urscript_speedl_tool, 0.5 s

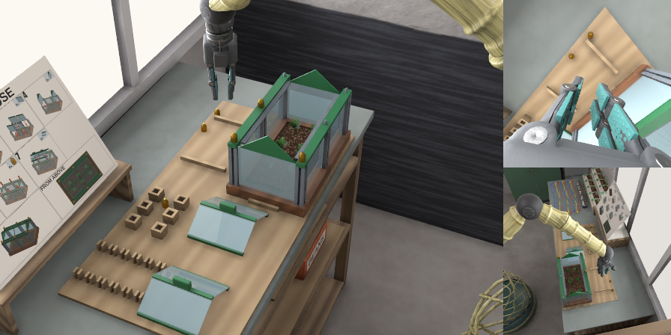R -81 1015 1498, 1 100 0, 100 -1 3, 25. Camera 1188, 0 65 76, 100 1 0

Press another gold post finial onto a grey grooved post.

speedl(in_tool([0.068, -0.103, 0.167, -0.01, 0.00, 0.38]), a=5)
rq_move(198)
